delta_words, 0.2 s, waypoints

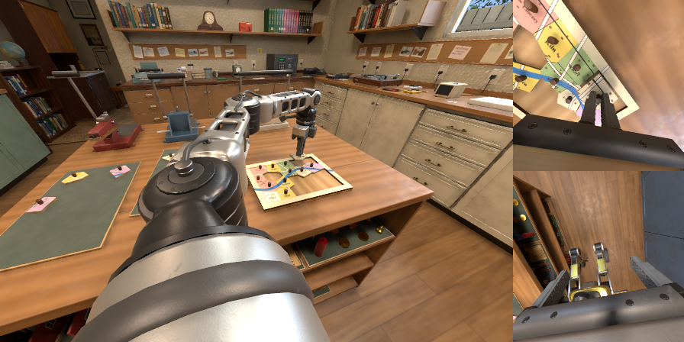R 300 73 -153, 0 100 0, 31 0 -95, 110. L 177 337 618, 0 100 0, 54 0 84, 10. Base. Head 72 35. Camera 404, 0 57 82, 100 0 0

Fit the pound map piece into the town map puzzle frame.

R right 0 L right 1 down 3 away 1 tipaway 0 close 10
